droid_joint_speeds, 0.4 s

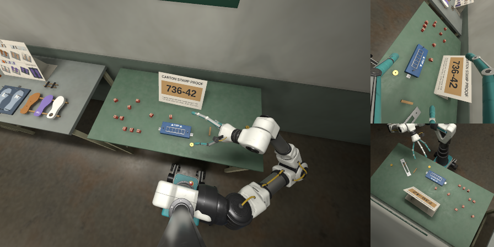R joints 71 51 -31 134 -84 81 -105, 394 -13 299, 30 69 -66, 94 -9 33, 175, tips 0 -96 200, 83 48 200, -83 48 200. Torso joints 271. Base. Camera 124 6 971, 37 10 -93, 24 -97 -1

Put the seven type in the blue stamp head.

[0.02, -0.01, 0.00, -0.01, 0.01, 0.01, 0.01, 0.12, 0.000, 0.033, 0.000, -0.028, -0.017, 0.000, 0.028, -0.017, 0.000, 0.000, 0.000, 0.000, 0.000]
